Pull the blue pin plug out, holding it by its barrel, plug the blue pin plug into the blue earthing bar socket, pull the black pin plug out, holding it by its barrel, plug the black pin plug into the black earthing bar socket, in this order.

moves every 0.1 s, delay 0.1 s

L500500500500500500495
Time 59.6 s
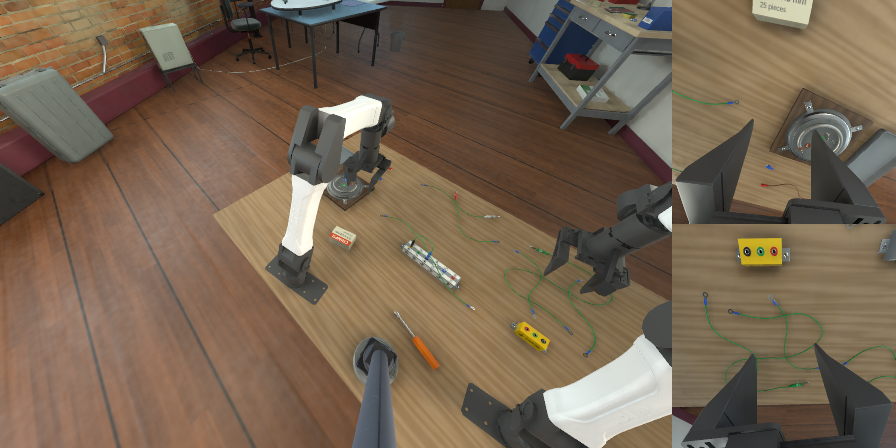C553 R641634305498600499418499557075 L520636388500600498417501556075

L509498494501505498500
L524495484503512494491
L541492469504521492500
L557490453505530489492
L567485444506535487500
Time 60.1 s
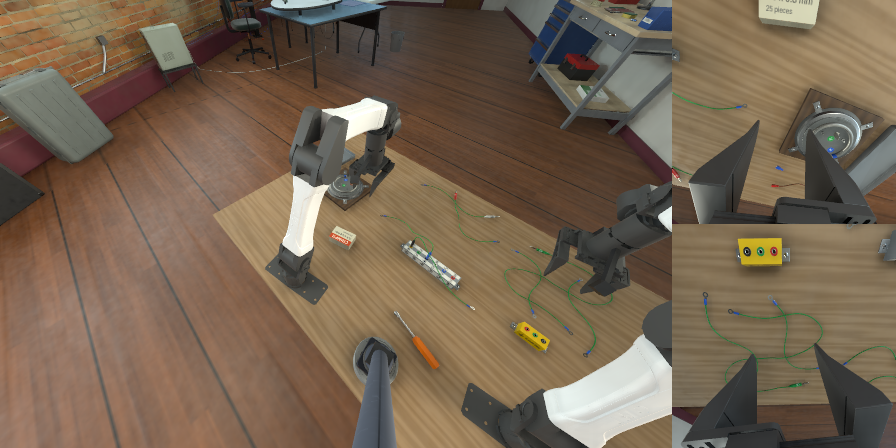C553 R641634305498600499418499557075 L525636384502600499423502564053

L572483442506537486491
L572488442505537488500
L571496442504537491492
L572498441503537491500
L573501440503537492491
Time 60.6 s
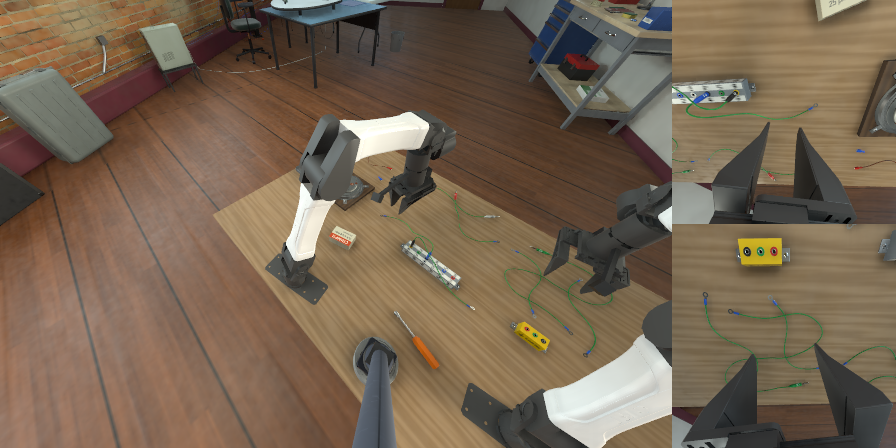C553 R641634305498600499418499557075 L550632361514599501460505591036

L572505438503538492500
L570505437503537492497
L562506444503533491500
L551509456503527492500
L536512470502520494500
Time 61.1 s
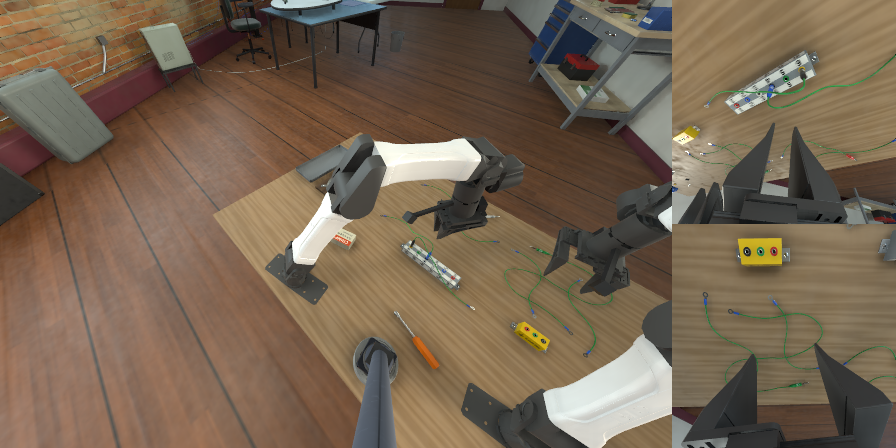C553 R641634305498600499418499557075 L575632338524597497503502600024

L524513481501514497500
L517511491
L514508495500506498497
L511505497500504498497
L509504497
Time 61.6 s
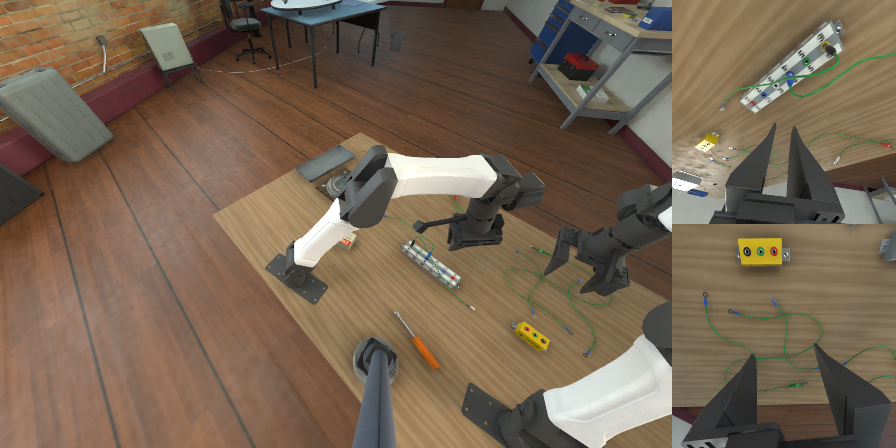C553 R641634305498600499418499557075 L581635332525597496516500599021

hold
hold
L505501500499502496500
L501500502499502493500
L497508503499503492500
L492515502498504493500
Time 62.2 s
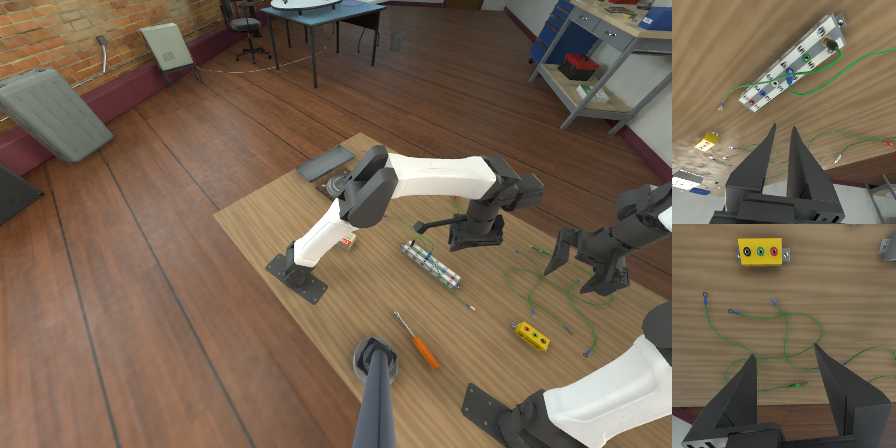C553 R641634305498600499418499557075 L582637332527596495517500599021

L491516503
L490517505
L488514506499502494500
L486509505
L492503504500501495500
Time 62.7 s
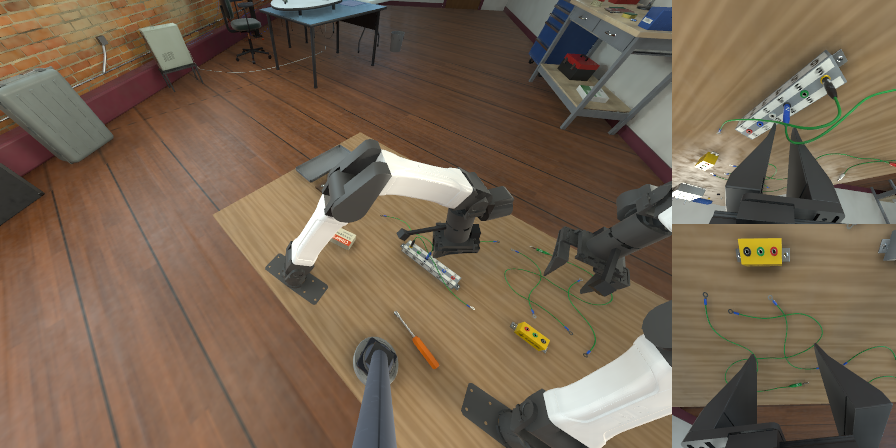C553 R641634305498600499418499557075 L573647333526596493519502598021

L496500502500501495500
L499501501499501497500
L500503501
L499502501
L499501501499501499500
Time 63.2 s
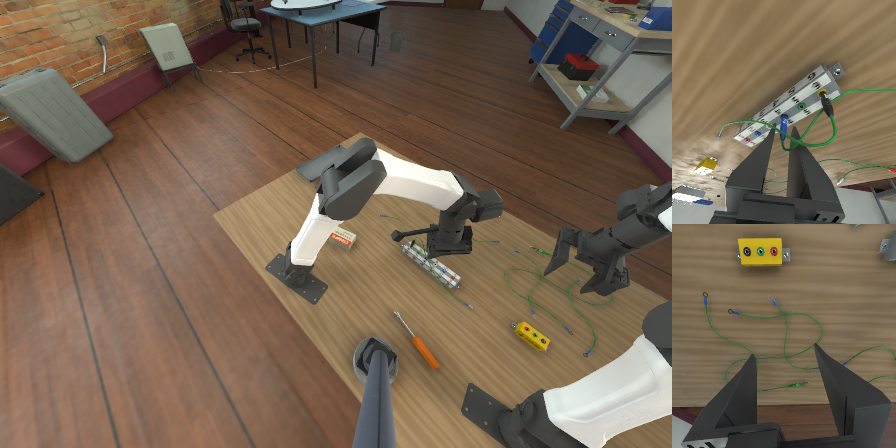C553 R641634305498600499418499557075 L571649333527596493519501598021

hold
L500498501499501498479
hold
hold
hold
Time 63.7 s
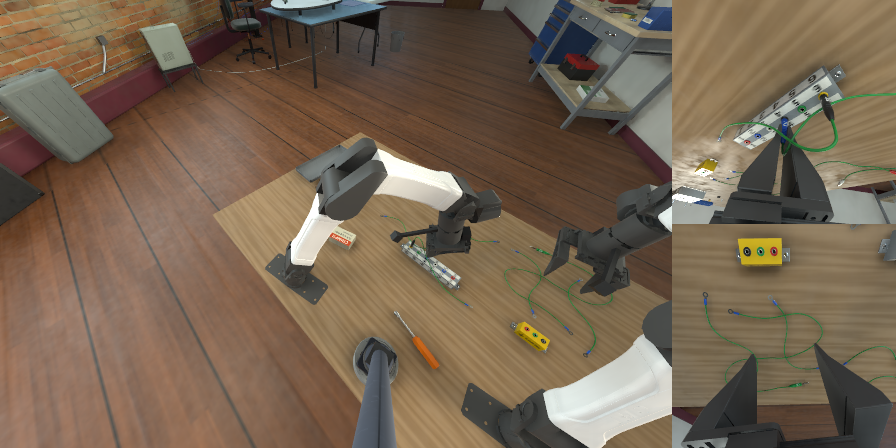C553 R641634305498600499418499557075 L571650333527596493519502598007

hold
hold
hold
hold
hold
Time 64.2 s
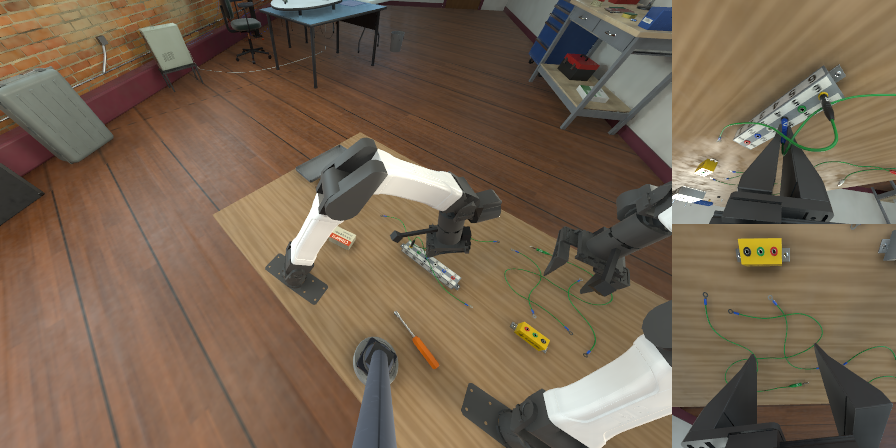C553 R641634305498600499418499557075 L571650333527596493519502598007

hold
L503486501500501497500
L505476501501501496500
L504470500
L504466500
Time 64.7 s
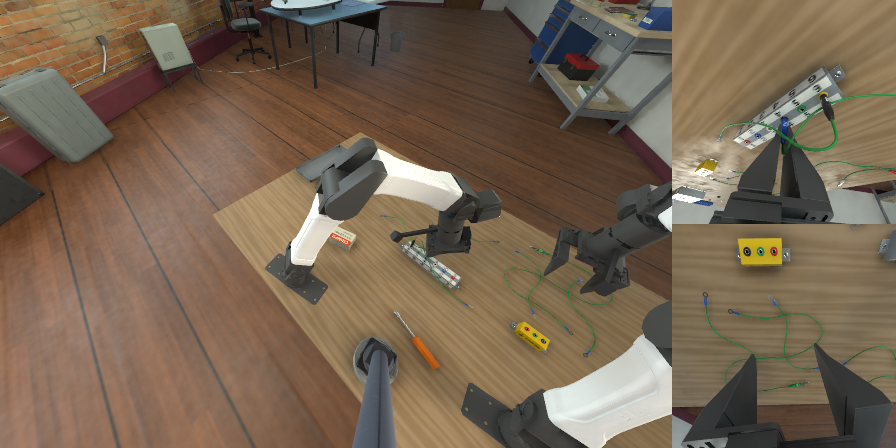C553 R641634305498600499418499557075 L571649333527596493519502598007

L502463500
L501463501501501497500
L502467501
L502471501501501496500
L501479501
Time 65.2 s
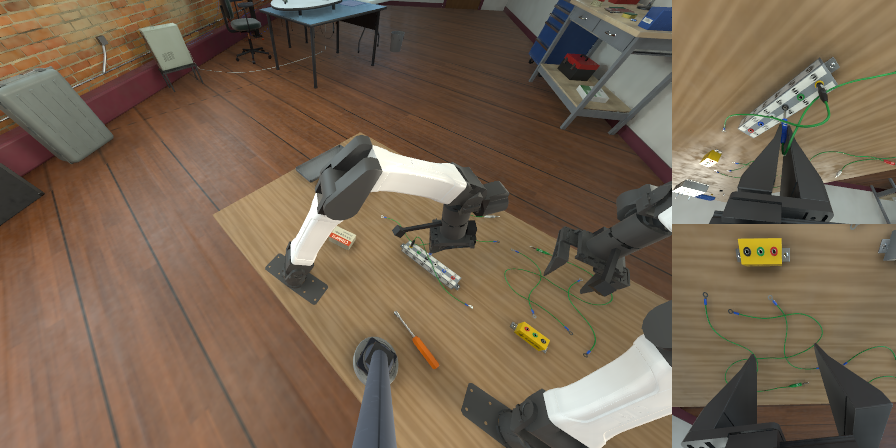C553 R641634305498600499418499557075 L571642333528596493520501598007

hold
hold
hold
hold
hold
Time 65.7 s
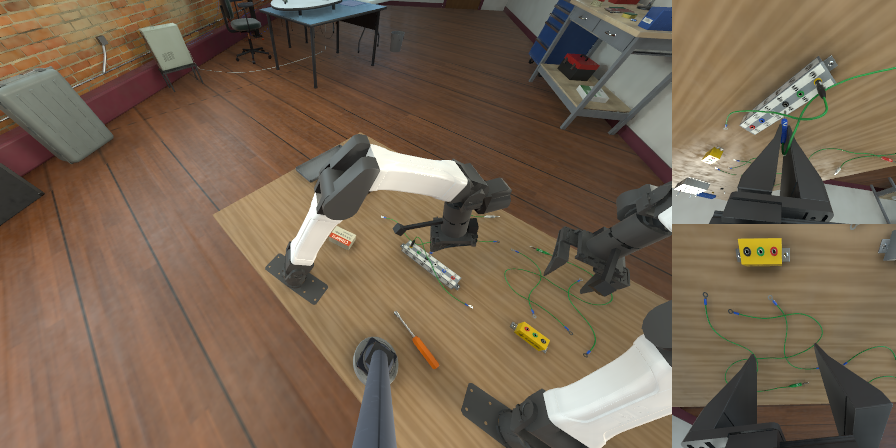C553 R641634305498600499418499557075 L571641333527596493520502598007

hold
hold
hold
hold
hold
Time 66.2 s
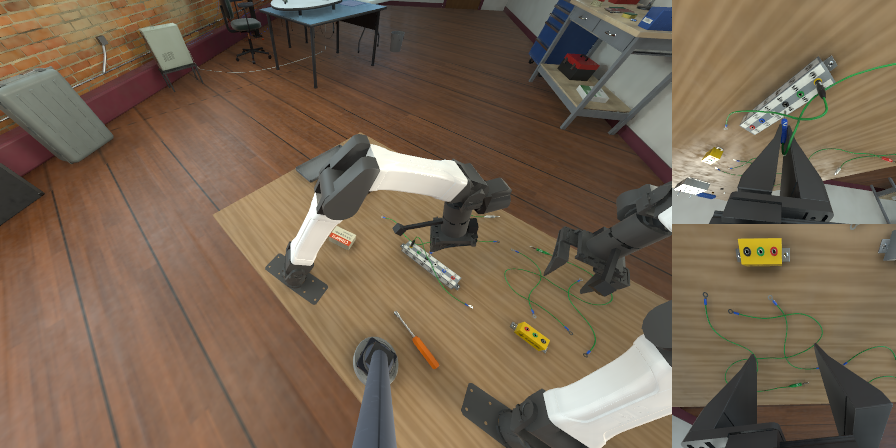C553 R641634305498600499418499557075 L571641333527596493520502598007

hold
hold
hold
hold
hold
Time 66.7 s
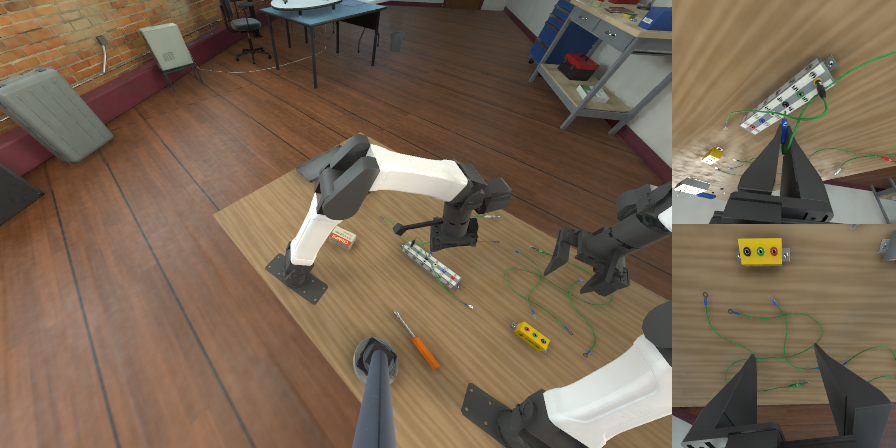C553 R641634305498600499418499557075 L571641333527596493520502598007

hold
hold
hold
L506495496501499499500
L510501490501497501500
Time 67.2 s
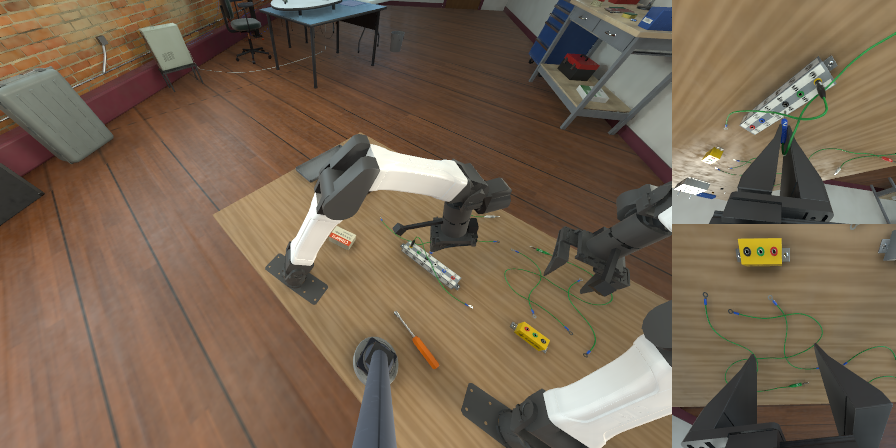C553 R641634305498600499418499557075 L571641333527596493520502598007

L516502483
L520503477
L520504474
L519502477500498502500
L520502483500497500500
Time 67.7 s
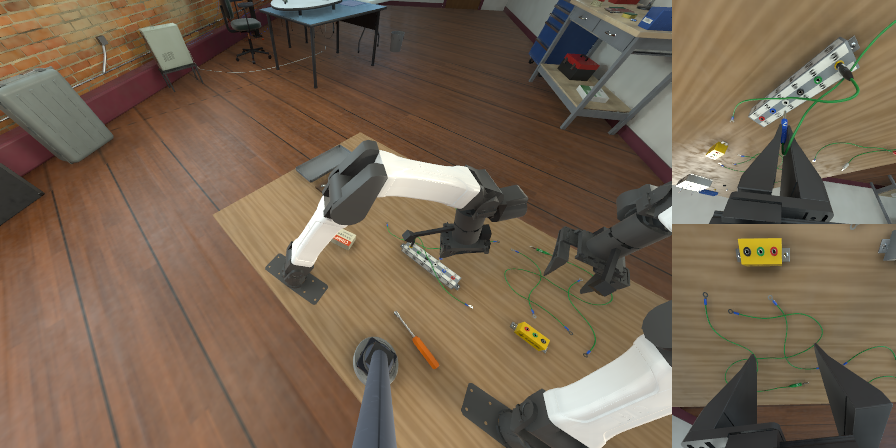C553 R641634305498600499418499557075 L577641326528596493519501598007

L519505488501498498500
L511513493501498500500
L504519495501499502500
L501520497
L499518499501499503500
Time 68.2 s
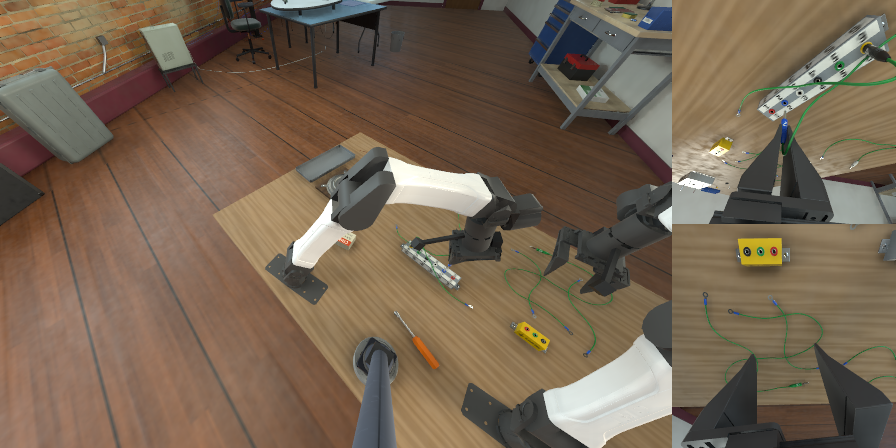C553 R641634305498600499418499557075 L581641322529595493519501598007

hold
L499513499
hold
hold
L497511497499500503505
L495511496498500504500
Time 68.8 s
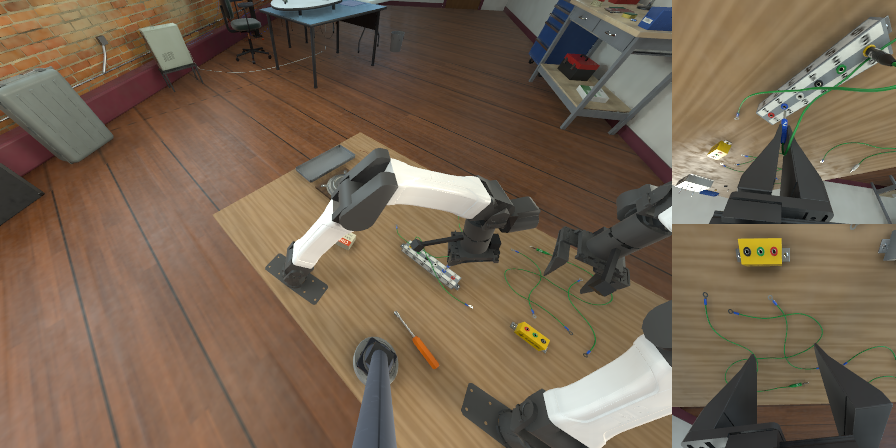C553 R641634305498600499418499557075 L581643322529596493519501598007

L495512496498500505500
L495513496
L495514496
L495515496498500505500
L495515496498500505500
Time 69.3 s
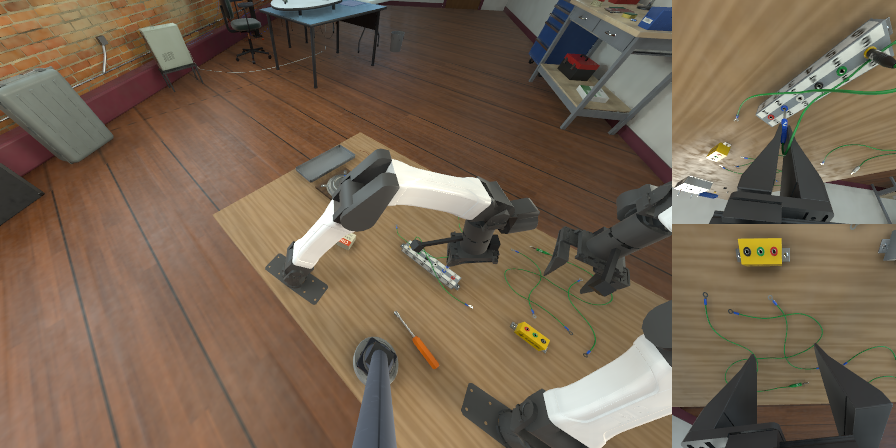C553 R641634305498600499418499557075 L581644322528596493519502598007

L495516496498500506500
L494518496
L494518496498500506500
L495516497499500506500
hold
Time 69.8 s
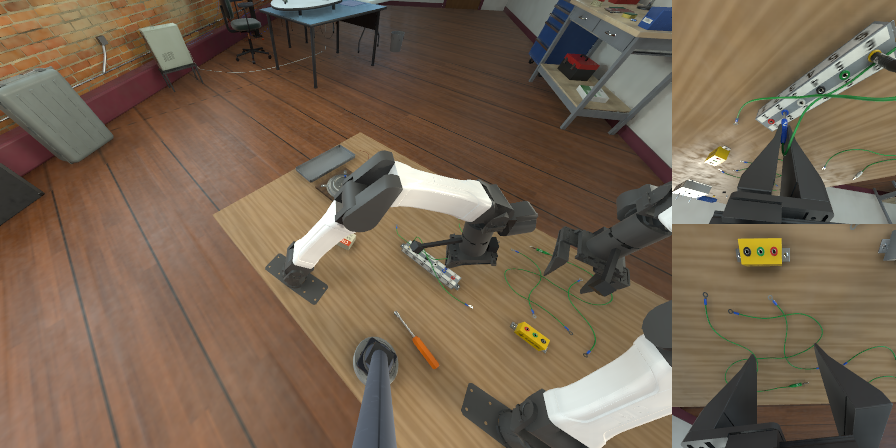C553 R641634305498600499418499557075 L581646322526596492519503598007

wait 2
L498508498500499501500
L500507499502499499500
L492520499502499504500
L482535499502499510500
L474544499501499515500
